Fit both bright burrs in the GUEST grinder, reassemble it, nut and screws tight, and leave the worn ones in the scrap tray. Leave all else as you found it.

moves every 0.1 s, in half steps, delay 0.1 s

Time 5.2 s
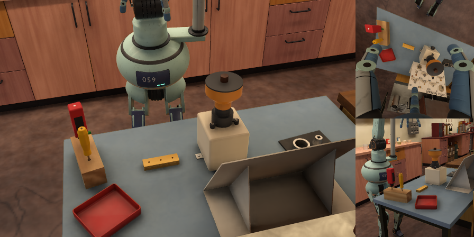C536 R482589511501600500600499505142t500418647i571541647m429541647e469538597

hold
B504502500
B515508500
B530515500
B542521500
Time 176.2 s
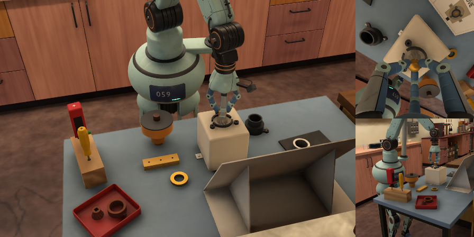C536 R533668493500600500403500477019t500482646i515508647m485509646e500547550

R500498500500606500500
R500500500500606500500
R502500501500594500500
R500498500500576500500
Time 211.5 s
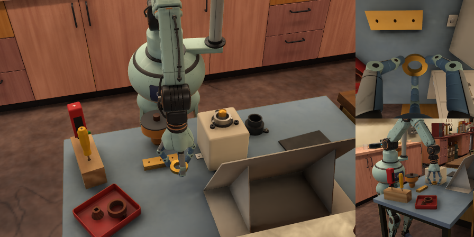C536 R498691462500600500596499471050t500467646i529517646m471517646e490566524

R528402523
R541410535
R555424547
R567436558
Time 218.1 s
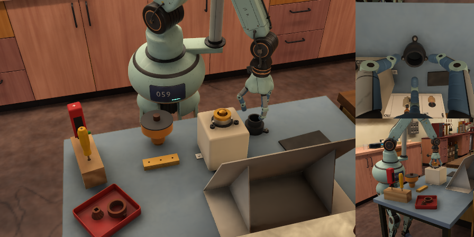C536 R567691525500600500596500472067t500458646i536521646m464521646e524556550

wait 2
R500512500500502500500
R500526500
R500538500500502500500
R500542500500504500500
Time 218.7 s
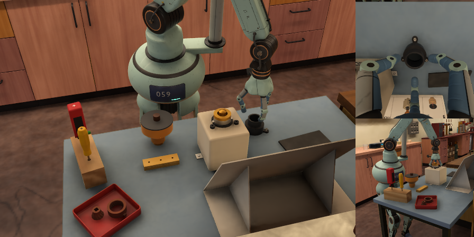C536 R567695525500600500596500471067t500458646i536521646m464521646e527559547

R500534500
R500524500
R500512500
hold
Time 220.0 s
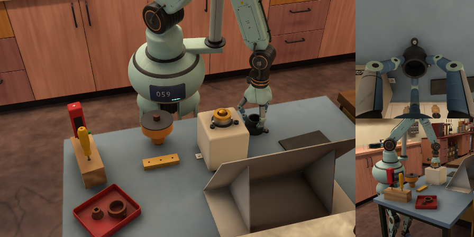C536 R567702525500600500595500470051t500468647i529517646m471517647e530563545

Rt500499500i497498501m501499500
Rt500499500i500500501
Rt500508498i493496498m509495497
Rt500515495i485491493m517490493
Rt500520493i478487490m523487490
hold
Rm522487490
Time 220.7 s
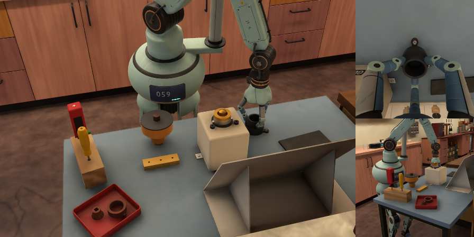C536 R567702525500600500595500470045t500470646i527515646m473516646e530563545

hold
Ri479489491
R500496500
R500484500
R500466500
R499440502
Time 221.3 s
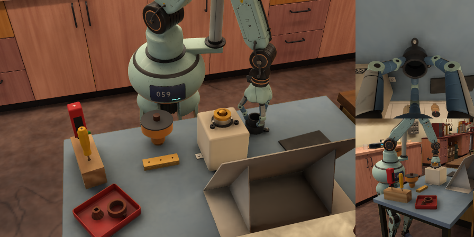C536 R567698525500600500595500470045t500470646i527516646m473516646e528560547

R500414500
R500402500
R498398499
R491398491500498500500
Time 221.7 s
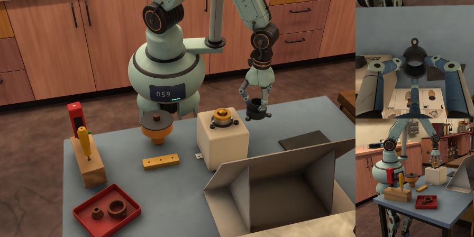C536 R567678525500600500595500470045t500470646i527516646m473516646e517550555

R481402482
R466412468
R450424457
R438440446
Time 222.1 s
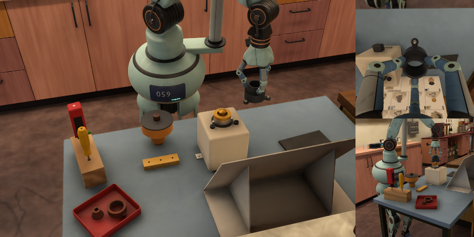C536 R559658518500600500596500471045t500470646i527516646m473516646e505543562

R433454439
R426466435
R426474435
R426482435
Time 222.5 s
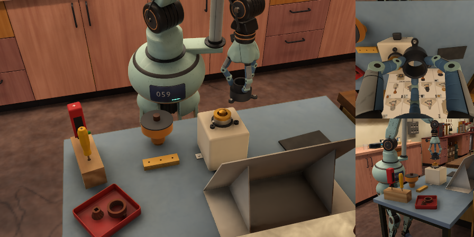C536 R544650504501600500596499471045t500470646i527516646m473516646e498541562

R433494439
R452514458
R473528476
R490532490
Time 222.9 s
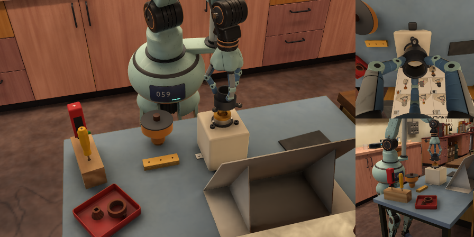C536 R533653494501600500596500471045t500470646i527516646m473516646e496542558

R497528498
R500516500
hold
hold
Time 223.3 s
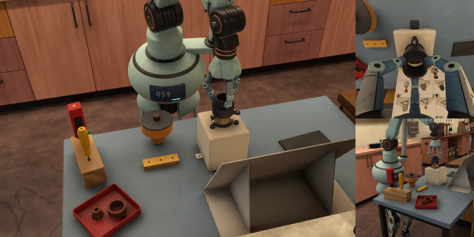C536 R533657494500600500596500471045t500470646i527516646m473516646e497544556

hold
hold
hold
Ri479489491m523488490
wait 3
R499500502
R497502500
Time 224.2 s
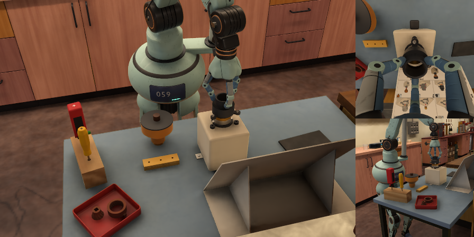C536 R533657494500600500596500471045t500470646i527516646m473517646e497543556

R498504499500502503500
R500506500
R500508500500500500500
R500510500
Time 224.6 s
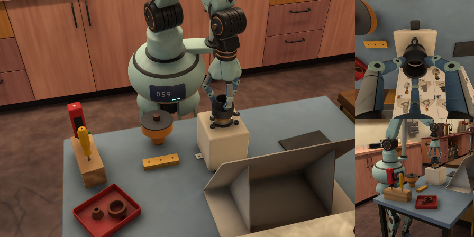C536 R533659494499600500595501470045t500470646i527516646m473517646e498544555

R500510500
R500510500
R500510500
R500510500i479490491
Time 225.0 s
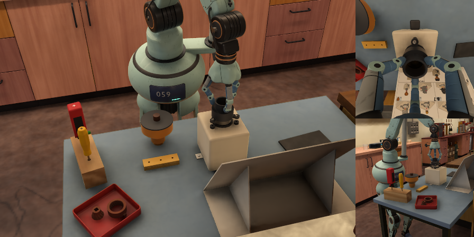C536 R533661494499600500595501470045t500470646i527516646m473517646e498545554

R500510500
R500510500
R499508502
R499508502
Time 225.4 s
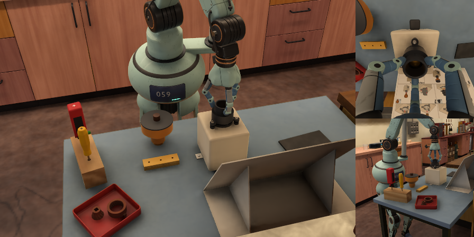C536 R533664494499600500595501470045t500471646i527516646m473517646e499545552

R500510500
R500512500
R500510500
R500498500
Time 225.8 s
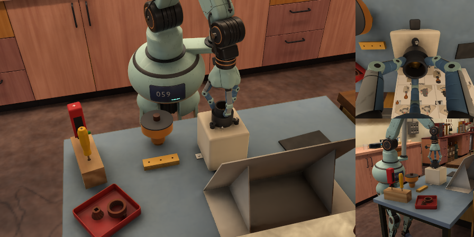C536 R533665494499600500595501470045t500471646i526517645m472517646e499546552

hold
hold
hold
hold
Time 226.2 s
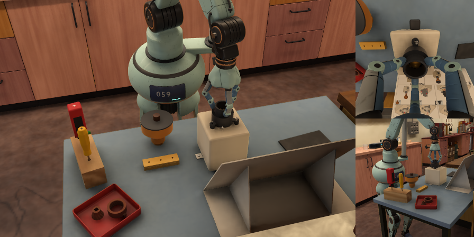C536 R533664494499600500595501470045t500471646i526517646m472517647e499546552

hold
R500502500t500508497i490494497m512493496
Rt500499500i499500500m501500500
Rt500498500i502501500m498501500
Rt500496500i503502500m497502500
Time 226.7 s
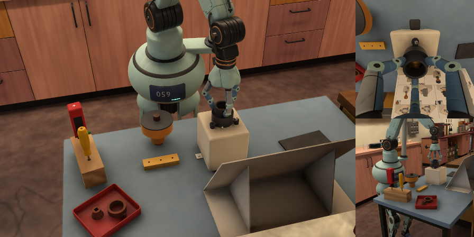C536 R533664494499600500595501470049t500469646i527518646m471518647e499546552

Rt500492500i506503500m494503500
Rt500492500i507503500
Ri504501501m497501500
hold
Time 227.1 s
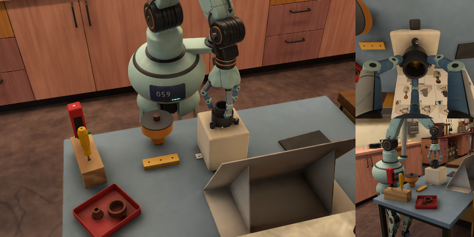C536 R533665494499600500595501470062t500461646i533520646m466520647e499546552

hold
hold
hold
hold
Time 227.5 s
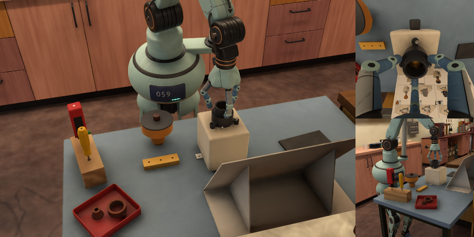C536 R533665494499600500595501470063t500461646i533520647m466520647e499546552

hold
hold
hold
hold
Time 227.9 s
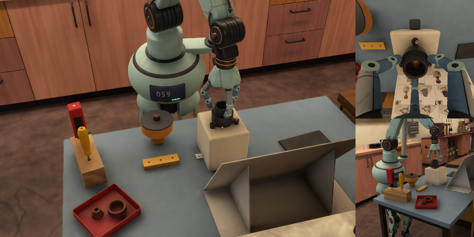C536 R533664494499600500595501470063t500461646i533520647m466520647e499546552

hold
hold
hold
hold
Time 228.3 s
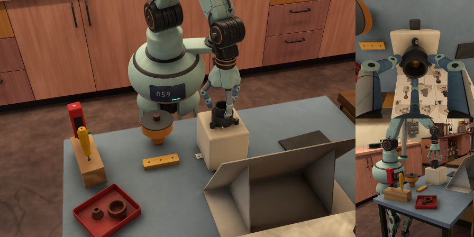C536 R533664494499600500595501470063t500461646i533520647m466520647e499546552

hold
hold
hold
hold
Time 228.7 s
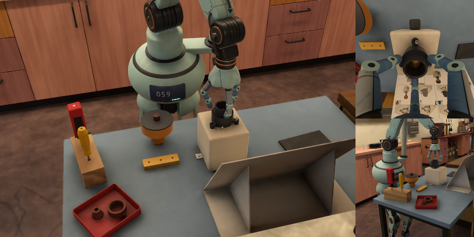C536 R533664494499600500595501470063t500461646i533520647m466520647e499546552

hold
hold
hold
hold
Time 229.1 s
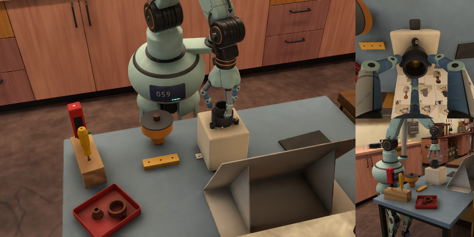C536 R533664494499600500595501470063t500461646i533520647m466520647e499546552

R500480500t500495501i505502500m496502500
R497458500
R477446501500494500500
R453444501500488500500t500499500
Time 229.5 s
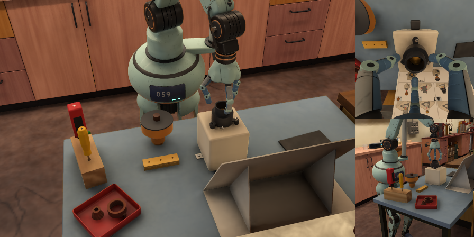C536 R531657494499600500596501472071t500456647i537522647m463522647e497543556

R424458500500484500500
R401474498502482501500
R391486498502482501500
R391490498500482500500
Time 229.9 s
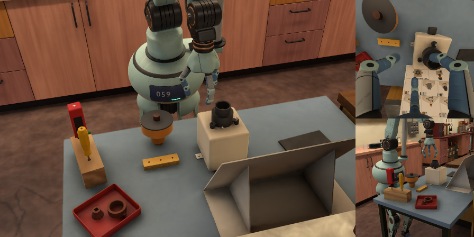C536 R511650493500600500599500484071t500456647i538522647m462522647e489540563

R391490498500482500500
R389490497500482503500
R391492498500482503500
R389492497500480503500
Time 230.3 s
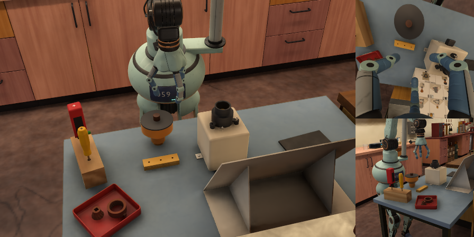C536 R487648492500600500600500498071t500456647i538522647m462522647e485539566

R389490497500480503500
R388490498500482503500
R388490498500482500500
R389492497500482500500
